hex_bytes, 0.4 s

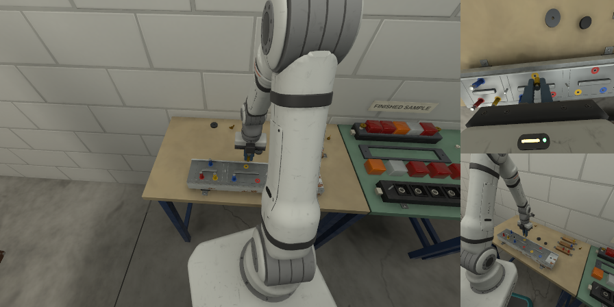R 74 625 476, 1 100 0, 100 -1 -8, 12. Base. Head -15 52. Camera 747, 0 78 62, 100 0 0

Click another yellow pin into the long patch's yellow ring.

7CB7C086C8097F47F4FFF800800800800800
